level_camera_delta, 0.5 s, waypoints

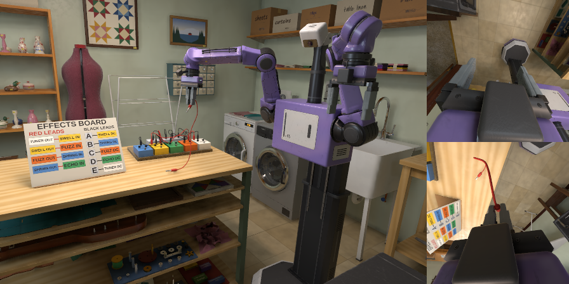R -104 174 1363, -5 99 -9, 88 0 -47, 12. L 369 110 760, 0 100 0, -51 0 86, 94. Base. Camera 1413, 1 26 97, 100 -3 0

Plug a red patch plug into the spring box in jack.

R500500500500500500488 L500500500 B566500500
